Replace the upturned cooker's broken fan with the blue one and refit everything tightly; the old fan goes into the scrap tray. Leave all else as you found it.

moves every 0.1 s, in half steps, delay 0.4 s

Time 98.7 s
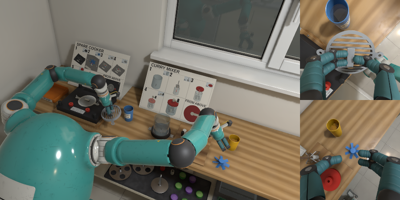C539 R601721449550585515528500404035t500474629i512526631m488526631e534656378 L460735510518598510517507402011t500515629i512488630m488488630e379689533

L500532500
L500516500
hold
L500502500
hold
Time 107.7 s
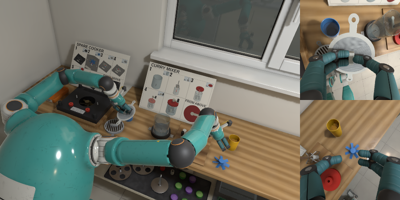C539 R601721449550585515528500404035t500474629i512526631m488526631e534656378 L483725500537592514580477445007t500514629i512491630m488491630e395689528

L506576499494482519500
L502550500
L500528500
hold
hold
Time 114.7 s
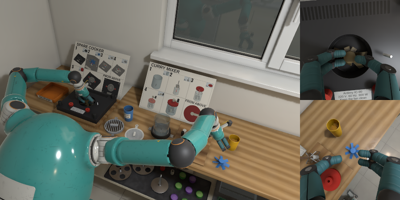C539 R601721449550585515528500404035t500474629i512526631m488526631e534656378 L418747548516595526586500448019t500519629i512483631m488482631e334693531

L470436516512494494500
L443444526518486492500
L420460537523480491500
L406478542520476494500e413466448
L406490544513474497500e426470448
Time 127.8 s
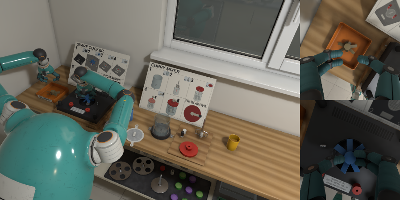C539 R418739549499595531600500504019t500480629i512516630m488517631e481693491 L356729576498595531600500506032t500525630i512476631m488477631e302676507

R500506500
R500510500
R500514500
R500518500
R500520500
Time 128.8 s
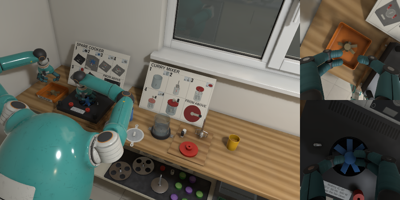C539 R418745549502594533600497504019t500480629i512516630m488517631e481696491 L356729576498595531600500506032t500525630i512476631m488477631e302676507

hold
R502502500t500509496i500492496m500491495
R502498500t500500501i500499500m500499500
Rt500498500i500501500m500502500
R502496500t500497500i500503500m500503500
Rt500497499i500504500m500504500
Rm500504500
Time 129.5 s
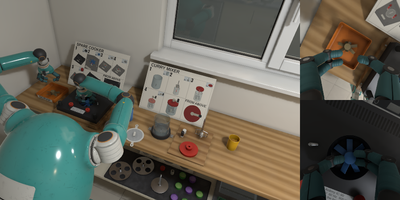C539 R418748549502594533600497504019t500480629i512516630m488517631e481698491 L355729576498595531600500506032t500525630i512476631m488477631e302676507

Ri500502500m500504500
Rm500504501
R500498500m500505501 Lt500496500i500503500m500503500
R500480500 Lt500495499i500503499m500503499
R502458498502500502500 Lt500497500i500503500m500502500
R510430494508502508500t500501501i500502500m500501500 Lt500496498i500503498m500503498
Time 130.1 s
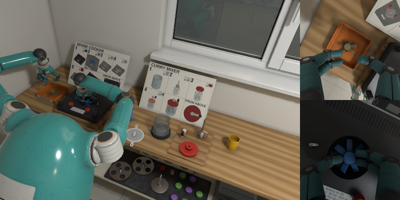C539 R418747549502594533600497504026t500476629i512520631m488519630e481697491 L355729576498595531600500506032t500525630i512476631m488477631e302676507

R522412486513506513500t500497501i500506500m500503500 Lt500501500i500501500m500501500
R546412469513510517500t500492501i500510500m500507500 Lt500499499i500503499m500503499
R572426453511514517500i500509500 L502496500t500502501i500499501m500499501
R591448443504518509500t500495500 L509482496
R598462438499522504500 L521470488502500500500
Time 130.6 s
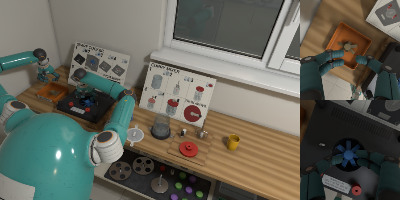C539 R419739548500594535600499504029t500476629i512520631m488524631e483693491 L355729576498595531600500506024t500521629i512480630m488480630e302676507

R601474435496524499500 L548472468508502500500
R603482433496524499500 L577482450513504497500
R603484433496524499500 L593490443516506493500
R605484434496524499500e581470430 L593496441517506489500
R603484435495526497500e576464425 L591498441515508487500e516502518
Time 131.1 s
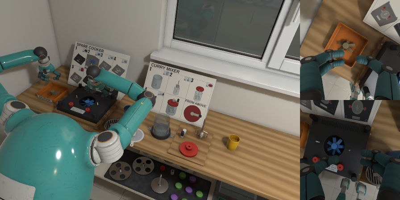C539 R440720534496590543599510488045t500468629i512530631m488530631e507688483 L359725574498595532600500506025t500522629i512480631m488480630e302675508

R601482433497526497500 L593498441512510484500
R603484433497526497500 L595496444504510484500
R603486435497524497500 L593500443497508487500
R601486435497524497500 L592498445494508488500
R601486433497526497500 L592498445494508488500e571514547
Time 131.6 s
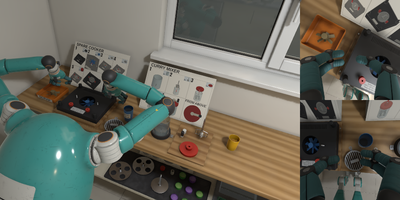C539 R468715516507591541593509466045t500468630i512531631m488530631e529682466 L383722559509589545600491499025t500522629i512479631m488480631e306676512

R601488433495526497500 L593498443492508490500e574512545
R601488433493526496500 L593500443492508490500e579514542
R601490433494526499500 L595500444492508488500e586516538
R601492433496526499500 L594500445494508488500e587510532
R600494430497526495500 L592500445492508490500
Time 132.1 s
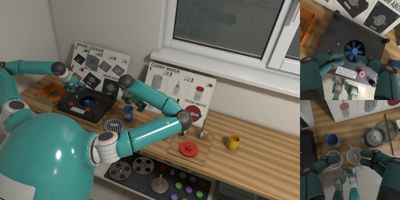C539 R496711498518591537583506445045t500468630i512531631m488530631e544678440 L409722544522588542597479492025t500522629i512479631m488480631e320680524

R598496430499526494500 L593498443492506490500
R598496430502526492500 L593500443492506490500
R600496428504526493500 L593498443492506490500
R600498430504524493500e442462393 L592498445492506490500
R598498430504524493500e448480414 L594498445492506492500
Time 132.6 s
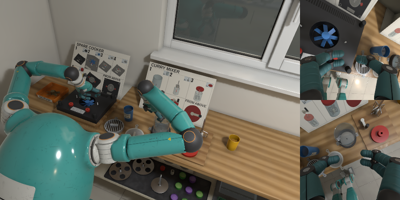C539 R523709479528592528568502426045t500468630i512531631m488530631e548670405 L435722528533588534594469487025t500522629i512479631m488480631e343684533

R593498435501524494500e456488433 L594500445492506492500
R586498439501524496500e462488450 L595498444494506492500
R568498452501518496500e471492465 L593502443493506494500
R546498467501510496500 L592508445492506498500
R524500483 L590528449486504515500
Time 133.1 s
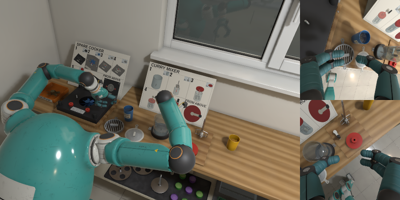C539 R550708460540589523549500413045t500468630i512531631m488530631e535659375 L460721513542587525591461485025t500522629i512479631m488480631e370686535

R508500494500502500500 L584548455482502533500
R500500500 L567576466482502545500
L548594476483502549500
L527586490486502544500
L511564496489502532500
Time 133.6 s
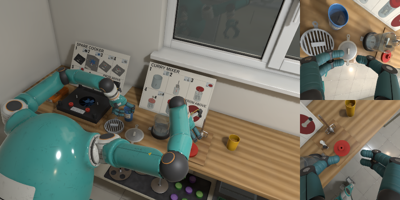C539 R563708451544588518539500408045t500468630i512531631m488530631e528658366 L483724500541590516591461484025t500522629i512479631m488480631e396688528

L504534501494500517500
L500512502
L500500502
hold
hold
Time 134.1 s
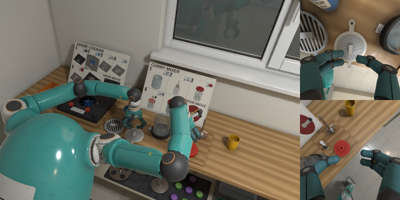C539 R563708451544588518539500408045t500468630i512531631m488530631e528658366 L493746493501600500599499485025t500522629i512479631m488480631e419693511

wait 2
L502520498
L505538497
L503546497
L500544498
L500536500
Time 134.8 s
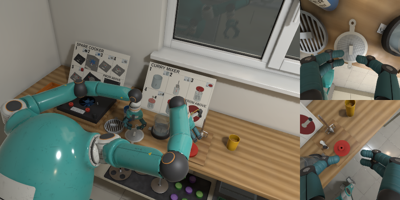C539 R563708451544588518539500408045t500468630i512531631m488530631e528658366 L493747493500600500599500486025t500522629i512479631m488480631e420693510

L500526500
L500514500
hold
L500500500
Lt500495500i500504500m500504500
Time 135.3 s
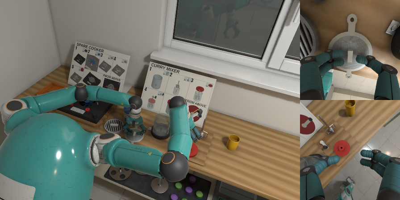C539 R563708451544588518539500408045t500468630i512531631m488530631e528658366 L494758493500600500599500486025t500522629i512479631m488480631e421699509

Lt500494500i500505500m500505500
Li500505500m500505500
Lt500497500i500505500m500505500
Lt500498500i500505500m500505500
Lt500497500i500505500m500505500
Lt500497500i500505500m500505500
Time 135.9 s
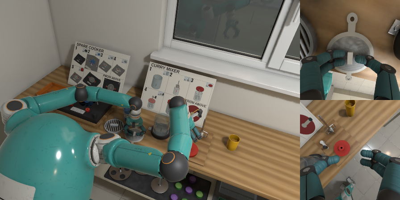C539 R563708451544588518539500408045t500468630i512531631m488530631e528658366 L494759493500600500599500486021t500519629i512481631m488481631e421700509

Lt500501500i500501500m500501500
Lt500495496i500504497m500504497
Lt500489492i500509494m500508494
Lt500485490i500512493m500512493
Lt500487492i500511494m500511494
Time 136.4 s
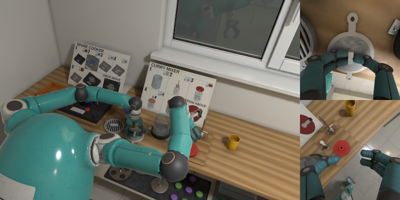C539 R563708451544588518539500408045t500468630i512531631m488530631e528658366 L494759493500600500599500486009t500515630i512488631m488489631e421700509

Lt500486492i500512494m500512494
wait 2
L500478500500502500500t500486491
L498450500501504496500
L493416505506514483500
L481396510511526472500
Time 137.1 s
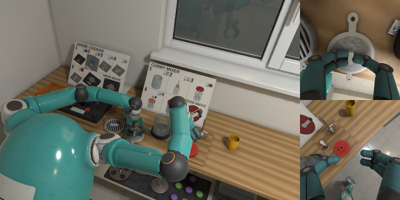C539 R563708451544588518539500408045t500468630i512531631m488530631e528658366 L494759493500600500599500486007t500513629i512490630m488490630e421700509

L463386520519542463500
L446390529527552463500
L429406541534554467500
L419428549539554472500
L412456554538554488500
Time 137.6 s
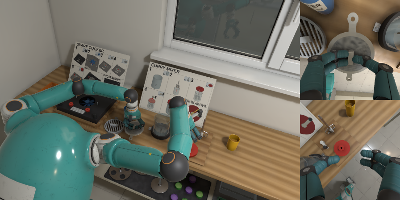C539 R563708451544588518539500408045t500468630i512531631m488530631e528658366 L492742494512599504596489475007t500513629i512490630m488490630e415692515

L409478557538552504500
L411492558535548516500
L413500558534548522500
L413506558531548526500
L411512560528550529500
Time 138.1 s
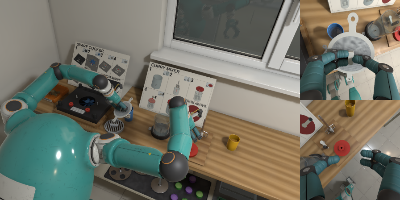C539 R563708451544588519539500408045t500468630i512531631m488530631e528658366 L474720506544588520568482428007t500513629i512490630m488490630e385682531

L413522560518550539500
L415530561505552548500
L416532563493554550500
L416530563485554548500
L416534561479550540500e464504496
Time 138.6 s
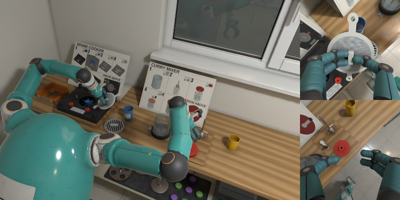C539 R563708451544588519539500408045t500468630i512531631m488530631e528658366 L452719520540587528533515407007t500513629i512490630m488490630e360679535

L422540556474544533500
L446544539481528520500
L471544520490514510500
L490528506
hold
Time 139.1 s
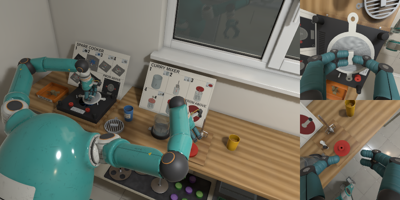C539 R563708451544588518539500408045t500468630i512531631m488530631e528658366 L429728536512598513478515404007t500513629i512490630m488490630e347679533

hold
hold
L500500500
hold
hold
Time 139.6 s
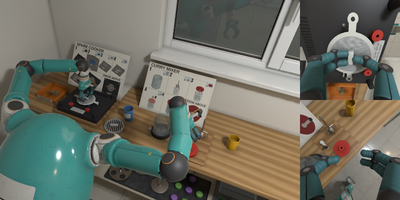C539 R563708451544588518539500408045t500468630i512531631m488530631e528658366 L418737543500600500460500408007t500513629i512490630m488490630e344683533

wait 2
L500504510
L500506518
L499506520502502498500
L498504520
L497502514
L500502508
L501506504
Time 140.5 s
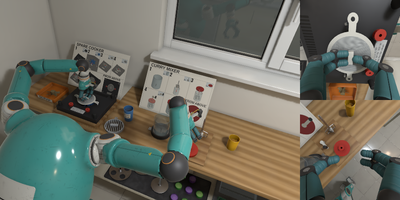C539 R563708451544588518539500408045t500468630i512531631m488530631e528658366 L418738545500600500461500408007t500513629i512490630m488490630e344684534

L500510502
L500512500
L500514500
L500516500
L500518500500500498500
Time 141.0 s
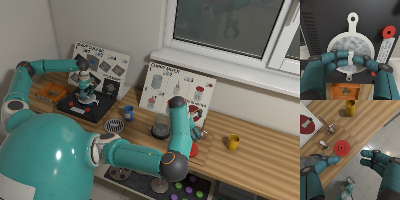C539 R563708451544588518539500408045t500468630i512531631m488530631e528658366 L418739548501600501460501409007t500513629i512490630m488490630e344684534

L500518500
L500514500
L500508500
L500504500
hold
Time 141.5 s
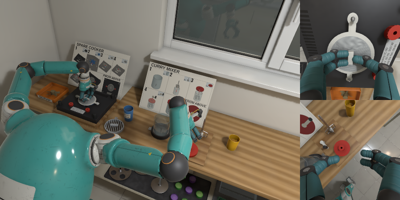C539 R563708451544588518539500408045t500468630i512531631m488530631e528658366 L418742549501600501460501408007t500513629i512490630m488490630e344686534

hold
L500500500t500493497i500507497m500506497
Lt500499500i500501500m500501500
L500498500t500502500i500499500m500499500
Lt500503500i500497500m500497500
L500498500t500503499i500496499m500496499
Lt500505500i500493500m500493500
Lt500503500m500495500
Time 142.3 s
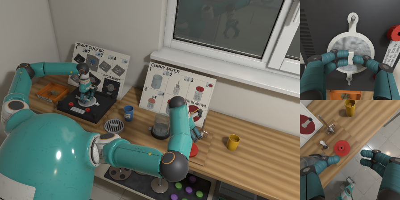C539 R563708451544588518539500408045t500468630i512531631m488530631e528658366 L418745549502600501460502408008t500514629i512489631m488489631e344687534

hold
L500496500t500502500i500497500m500497500
L500480500t500504500i500496500m500495500
L505458495502498498500
L521440478512496491500
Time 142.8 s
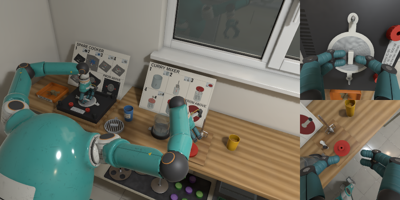C539 R563708451544588518539500408045t500468630i512531631m488530631e528658366 L418744549501600501460502408020t500520629i512482631m488483630e344687534

L542432458522492483500
L558446441528488476500e511468498
L571466432527486469500
L576482427520486466500
L576492427512486466500
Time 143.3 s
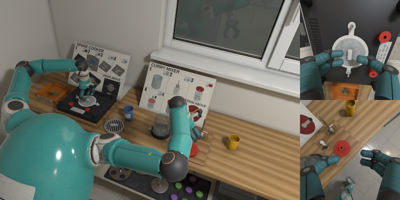C539 R563708451544588518539500408045t500468630i512531631m488530631e528658366 L421734546506600508462509408028t500523629i512478631m488478630e343684533

L576498429499484475500
L578502429489484487500
L581512434476486505500
L578524436468486522500
L571546442468484532500
